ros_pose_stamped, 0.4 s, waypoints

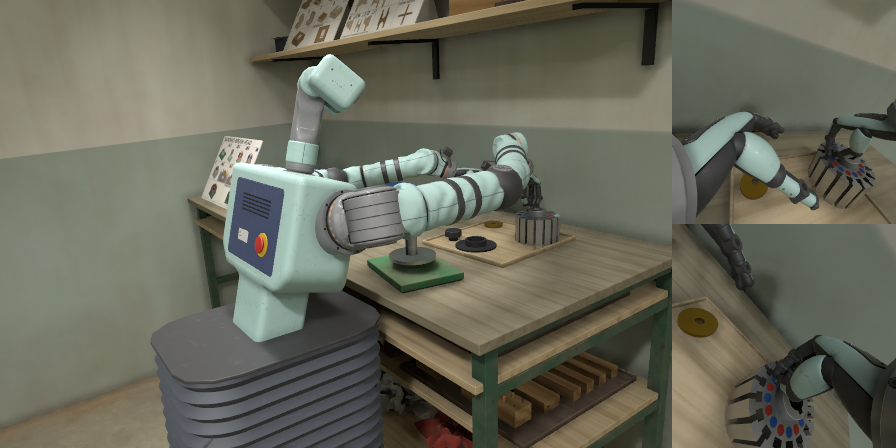R 754 -71 909, 0 0 -100, 100 4 0, 0, tips 11 40 100, 19 47 105, 4 48 105. L 737 47 947, 2 -85 -52, -100 -3 1, 81, tips 13 11 103, 17 -88 104, 3 -90 105. Base. Camera -405 -968 1286, 50 83 -27, 84 -53 -8
right_pose: {position: {x: 0.7539, y: -0.0707, z: 0.9085}, orientation: {x: 0.694, y: 0.720, z: 0.001, w: 0.001}}
right_gripper: {position: 0.0000}
right_thumb: {thumb_x: 0.0115, thumb_y: 0.0398, thumb_z: 0.1001}
right_index: {index_x: 0.0188, index_y: 0.0472, index_z: 0.1053}
right_middle: {middle_x: 0.0036, middle_y: 0.0482, middle_z: 0.1047}
left_pose: {position: {x: 0.7371, y: 0.0465, z: 0.9473}, orientation: {x: 0.627, y: -0.607, z: 0.348, w: 0.342}}
left_gripper: {position: 0.0806}
left_thumb: {thumb_x: 0.0127, thumb_y: 0.0107, thumb_z: 0.1031}
left_index: {index_x: 0.0174, index_y: -0.0883, index_z: 0.1042}
left_middle: {middle_x: 0.0030, middle_y: -0.0898, middle_z: 0.1051}
base: {forward: 0.0000, left: 0.0000, turn_left: 0.000}

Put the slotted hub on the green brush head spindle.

right_pose: {position: {x: 0.7489, y: -0.0747, z: 0.9293}, orientation: {x: 0.672, y: 0.740, z: -0.001, w: 0.001}}
right_gripper: {position: 0.0486}
right_thumb: {thumb_x: 0.0118, thumb_y: 0.0065, thumb_z: 0.1031}
right_index: {index_x: 0.0187, index_y: 0.0715, index_z: 0.1061}
right_middle: {middle_x: 0.0033, middle_y: 0.0699, middle_z: 0.1051}
left_pose: {position: {x: 0.7364, y: 0.0476, z: 0.9506}, orientation: {x: 0.654, y: -0.560, z: 0.339, w: 0.379}}
left_gripper: {position: 0.0510}
left_thumb: {thumb_x: 0.0127, thumb_y: -0.0088, thumb_z: 0.1044}
left_index: {index_x: 0.0174, index_y: -0.0666, index_z: 0.1053}
left_middle: {middle_x: 0.0031, middle_y: -0.0713, middle_z: 0.1051}
base: {forward: 0.0001, left: 0.0000, turn_left: 0.000}
